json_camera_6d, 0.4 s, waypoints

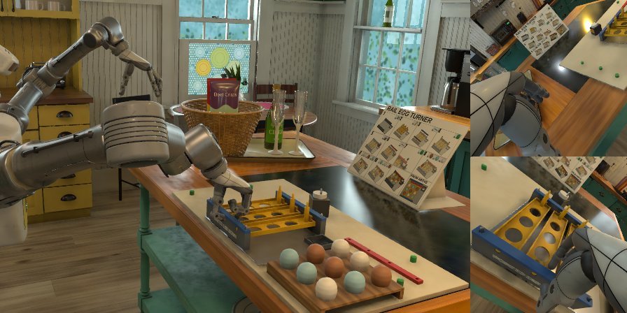R -15 159 1285, -11 96 27, 89 -3 45, 15, tips 16 29 122, 17 74 124, 7 47 79, -11 43 71. L -329 -221 1737, -4 96 26, -99 -1 -12, 104, tips 9 10 133, 25 -112 135, 6 -113 135, -11 -113 131. Base. Camera 561, 4 -96 -27
{"right": {"position": [-0.015, 0.159, 1.285], "rotation": [-0.440, -0.291, 0.850, 0.892, -0.029, 0.451], "gripper": 0.015, "thumb": [0.016, 0.029, 0.122], "index": [0.017, 0.074, 0.124], "middle": [0.007, 0.047, 0.079], "ring": [-0.011, 0.043, 0.071]}, "left": {"position": [-0.329, -0.221, 1.737], "rotation": [0.117, 0.267, -0.957, -0.992, -0.011, -0.124], "gripper": 0.104, "thumb": [0.009, 0.010, 0.133], "index": [0.025, -0.112, 0.135], "middle": [0.006, -0.113, 0.135], "ring": [-0.011, -0.113, 0.131]}, "base": [0.000, 0.000, 0.000]}

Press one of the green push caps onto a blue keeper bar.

{"right": {"position": [-0.013, 0.148, 1.285], "rotation": [-0.440, -0.291, 0.850, 0.892, -0.029, 0.451], "gripper": 0.014, "thumb": [0.016, 0.029, 0.122], "index": [0.018, 0.072, 0.124], "middle": [0.007, 0.047, 0.079], "ring": [-0.011, 0.043, 0.070]}, "left": {"position": [-0.329, -0.221, 1.737], "rotation": [0.117, 0.266, -0.957, -0.992, -0.012, -0.125], "gripper": 0.104, "thumb": [0.009, 0.010, 0.133], "index": [0.025, -0.112, 0.135], "middle": [0.006, -0.113, 0.135], "ring": [-0.011, -0.113, 0.131]}, "base": [0.000, 0.000, 0.000]}
